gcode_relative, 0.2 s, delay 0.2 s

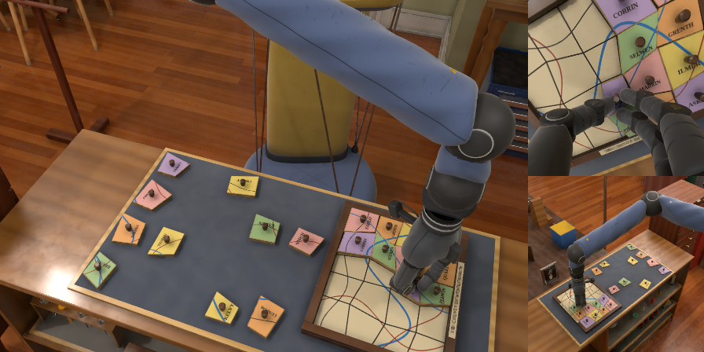R 862 82 852, 0 0 -100, -63 78 0, 3, tips 0 -13 176, 15 14 178, -15 11 177. Base. Camera 1330 -193 1646, -68 1 -74, 1 100 0

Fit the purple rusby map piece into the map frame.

G91 G1 X0.0 Y0.0 Z0.0 A0.0 B0.0 C0.0 S7.4
M100 (thumb) 0.0 -2.7 0.1
M100 (index) 0.0 2.8 0.1
M100 (middle) 0.0 2.6 -0.2
